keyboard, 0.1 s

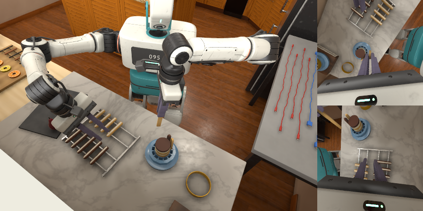R -180 603 353, 41 91 5, -59 31 -75, 27. L 33 518 395, -10 100 2, -14 -3 99, 9. Base. Camera 1618, 4 77 63, 100 -5 0

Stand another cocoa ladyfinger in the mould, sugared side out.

R> a3 f4 s4 k3 q10 j1 L> d6 f3 s2 e5 l1 x2
